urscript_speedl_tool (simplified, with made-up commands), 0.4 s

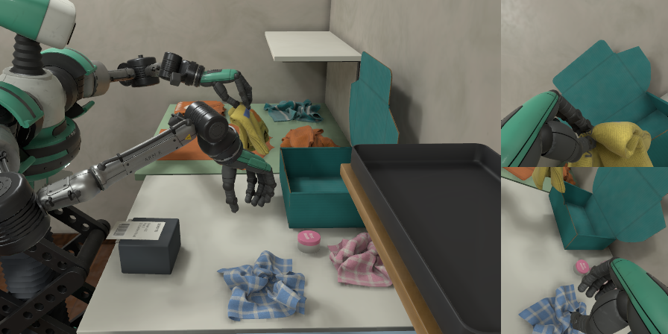R -16 433 830, -1 100 0, 68 0 74, 30, tips 15 24 124, 21 69 126, 4 69 125, -13 70 121, -27 72 110. L -16 346 1222, 58 82 -2, -82 58 2, 1, tips 16 -36 125, 22 -52 126, 6 -51 126, -13 -47 121, -28 -49 109. Base. Camera 1418, 0 40 92, 100 0 0

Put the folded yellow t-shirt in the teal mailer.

right: speedl(in_tool([0.000, 0.000, 0.000, 0.00, 0.00, 0.00]), a=5)
right: rq_move(174)
right: set_thumb([0.000, 0.000, 0.000])
right: set_index([0.000, 0.000, 0.000])
right: set_middle([0.000, 0.000, 0.000])
right: set_ring([0.000, 0.000, 0.000])
right: set_little([0.000, 0.000, 0.000])
left: speedl(in_tool([-0.059, 0.034, -0.023, 0.00, 0.00, 0.00]), a=5)
left: rq_move(255)
left: set_thumb([0.000, 0.000, 0.000])
left: set_index([0.000, 0.000, 0.000])
left: set_middle([0.000, 0.000, 0.000])
left: set_ring([0.000, 0.000, 0.000])
left: set_little([0.000, 0.000, 0.000])
set_base([0.039, -0.062, 0.000])
